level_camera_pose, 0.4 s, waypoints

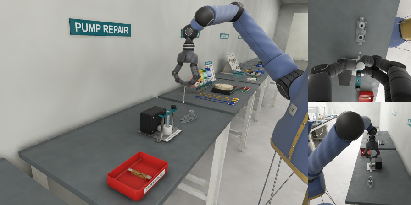R 173 246 1075, -2 100 -6, 84 -2 -55, 8, tips 0 -17 158, 15 14 160, -15 13 159. Camera 1289, 1 31 95, 100 -4 0
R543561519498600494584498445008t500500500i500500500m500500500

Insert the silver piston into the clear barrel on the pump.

R522554485500600499584500445000t500510494i500490495m500491496
